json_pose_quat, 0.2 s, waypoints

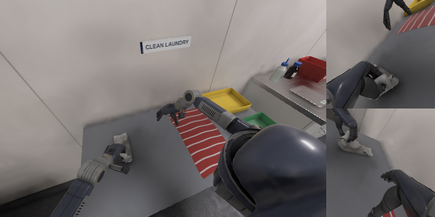R 511 -335 107, 0 0 -100, 78 63 0, 96, tips 15 -12 123, 21 106 124, 4 106 125, -12 107 122, -28 104 102. L 479 -32 49, 13 -11 -98, -77 61 -17, 6, tips 16 -38 123, 21 -60 125, 4 -59 124, -13 -56 122, -28 -58 109. Base. Head -32 44. Camera 102 -45 706, 60 -38 -70, -53 -85 0
{"right": {"position": [0.511, -0.335, 0.107], "rotation": [0.001, 0.430, 0.903, 0.000], "gripper": 0.096, "thumb": [0.015, -0.012, 0.123], "index": [0.021, 0.106, 0.124], "middle": [0.004, 0.106, 0.125], "ring": [-0.012, 0.107, 0.122], "little": [-0.028, 0.104, 0.102]}, "left": {"position": [0.479, -0.032, 0.049], "rotation": [0.036, -0.434, 0.897, -0.080], "gripper": 0.006, "thumb": [0.016, -0.038, 0.123], "index": [0.021, -0.060, 0.125], "middle": [0.004, -0.059, 0.124], "ring": [-0.013, -0.056, 0.122], "little": [-0.028, -0.058, 0.109]}, "base": [0.000, 0.000, 0.000], "head": [-0.563, 0.774]}

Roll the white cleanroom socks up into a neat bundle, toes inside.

{"right": {"little": [-0.028, 0.104, 0.103]}, "left": {"position": [0.496, -0.037, 0.061], "rotation": [0.035, -0.499, 0.864, -0.065], "gripper": 0.000, "thumb": [0.016, -0.049, 0.120], "index": [0.021, -0.053, 0.123], "middle": [0.004, -0.057, 0.123], "ring": [-0.012, -0.056, 0.122], "little": [-0.028, -0.057, 0.109]}}
